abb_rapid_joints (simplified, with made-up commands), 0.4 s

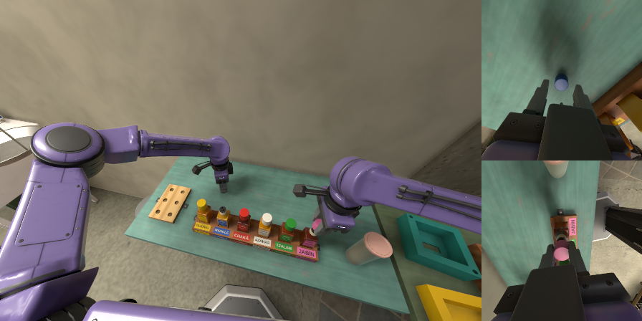R joints 117 68 76 140 -40 -109 -161, 331 -197 910, 0 0 -100, -100 5 0, 28. L joints 113 25 51 93 -48 -74 1, 525 119 794, 0 0 -100, -96 -27 0, 50. Torso joints 643. Base. Head 5 46. Camera 130 7 1360, 69 6 -72, 9 -100 0
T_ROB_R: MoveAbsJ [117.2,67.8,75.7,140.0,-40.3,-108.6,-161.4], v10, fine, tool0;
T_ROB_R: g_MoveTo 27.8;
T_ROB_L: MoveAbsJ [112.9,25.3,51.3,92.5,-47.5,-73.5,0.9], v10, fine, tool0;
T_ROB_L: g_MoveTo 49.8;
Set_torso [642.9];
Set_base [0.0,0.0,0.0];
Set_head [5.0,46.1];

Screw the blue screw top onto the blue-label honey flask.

T_ROB_R: MoveAbsJ [117.2,67.9,75.7,140.1,-40.3,-108.6,-161.4], v10, fine, tool0;
T_ROB_R: g_MoveTo 17.9;
T_ROB_L: MoveAbsJ [110.0,24.1,49.7,91.6,-50.6,-69.6,0.2], v80, fine, tool0;
Set_base [-0.1,0.0,0.0];
Set_head [5.1,46.0];
